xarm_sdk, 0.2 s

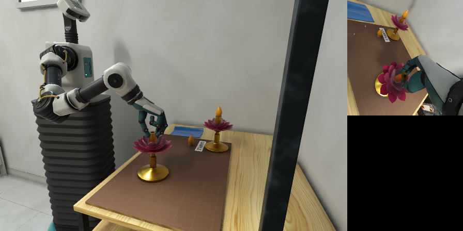R 524 -456 172, 1 0 -100, 93 37 1, 16, tips 9 31 123, 24 62 125, 6 63 124, -10 43 56, -22 42 51. Base. Camera 645 -1087 407, -7 96 -26, 100 8 1
arm.set_servo_cartesian([523.7, -456.3, 171.5, 179.6, 0.2, 112.0])
arm.set_gripper_position(145)
arm.move_thumb(9.5, 31.2, 123.2)
arm.move_index(24.0, 61.8, 125.0)
arm.move_middle(6.2, 63.3, 124.5)
arm.move_ring(-10.0, 43.3, 55.8)
arm.move_little(-22.0, 42.2, 50.9)
base.move(0.0, 0.0, 0.0)

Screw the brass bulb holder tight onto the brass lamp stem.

arm.set_servo_cartesian([523.1, -455.8, 168.5, 180.0, 0.0, 113.2])
arm.set_gripper_position(19)
arm.move_thumb(12.9, 36.2, 121.7)
arm.move_index(24.0, 59.3, 124.0)
arm.move_middle(6.7, 60.8, 123.5)
arm.move_ring(-10.3, 42.8, 55.8)
arm.move_little(-21.4, 41.8, 50.9)
base.move(0.0, 0.1, 0.0)
